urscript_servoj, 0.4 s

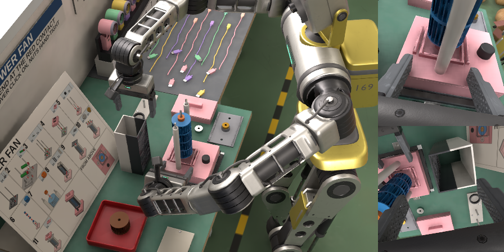R joints 97 6 -94 61 -82 91 -13, 526 -8 249, -1 0 -100, 93 -37 -1, 90. L joints 73 29 -119 62 -8 65 -124, 426 64 60, -34 -84 -42, -93 38 0, 73. Torso joints 462. Base. Camera 413 1163 1459, -2 -67 -74, -100 7 -4
servoj([1.6962, 0.0980, -1.6426, 1.0588, -1.4282, 1.5854, -0.2325]) # right
rq_move(46) # right
servoj([1.2778, 0.5105, -2.0719, 1.0847, -0.1482, 1.1329, -2.1611]) # left
rq_move(87) # left
set_torso([0.462])
set_base([0.000, 0.000, 0.0000])

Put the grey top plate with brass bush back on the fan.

servoj([1.6187, 0.0441, -1.6755, 0.9077, -1.4713, 1.5208, -0.3318]) # right
servoj([1.2772, 0.5100, -2.0744, 1.0852, -0.1521, 1.1275, -2.1621]) # left
